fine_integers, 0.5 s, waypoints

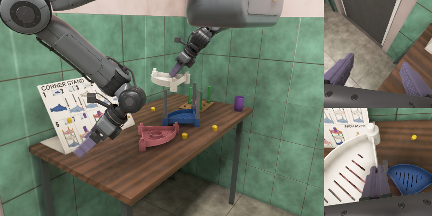R 401 -222 1003, 59 18 -79, 28 -96 0, 2. L 275 363 882, 56 44 -70, 62 -78 0, 94. Base. Camera -386 782 1245, 62 -72 -31, -76 -65 1
40104,-22239,100263,-28547,-4131,-9794,214,27542,36345,88240,-25311,-8832,-10694,9400,0,0,0

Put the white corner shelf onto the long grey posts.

38131,-34275,103447,-30316,4489,-10340,0,27562,36339,88248,-25304,-8833,-10697,9400,8,0,-1
